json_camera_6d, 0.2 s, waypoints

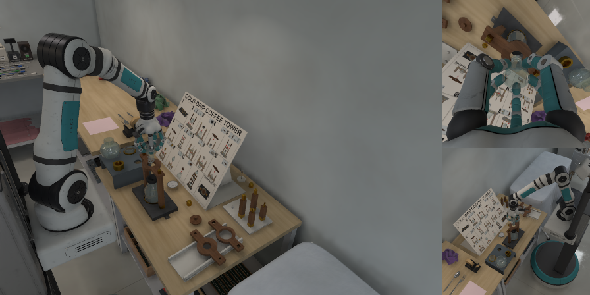R -306 1 1276, -5 84 54, -36 -52 78, 43, tips 0 -28 147, 28 -9 147, 17 24 146, -17 25 147, -28 -9 147. Base. Camera 1012, 6 -84 -54
{"arm": {"position": [-0.306, 0.001, 1.276], "rotation": [-0.933, 0.151, -0.326, -0.356, -0.520, 0.776], "gripper": 0.043, "thumb": [0.000, -0.028, 0.147], "index": [0.028, -0.009, 0.147], "middle": [0.017, 0.024, 0.146], "ring": [-0.017, 0.025, 0.147], "little": [-0.028, -0.009, 0.147]}, "base": [0.000, 0.000, 0.000]}

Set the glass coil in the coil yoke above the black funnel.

{"arm": {"position": [-0.307, 0.020, 1.287], "rotation": [-0.933, 0.151, -0.326, -0.356, -0.520, 0.777], "gripper": 0.028, "thumb": [0.000, -0.011, 0.139], "index": [0.003, -0.001, 0.134], "middle": [0.004, 0.006, 0.135], "ring": [-0.003, 0.002, 0.135], "little": [-0.005, -0.001, 0.135]}, "base": [0.000, 0.000, 0.000]}
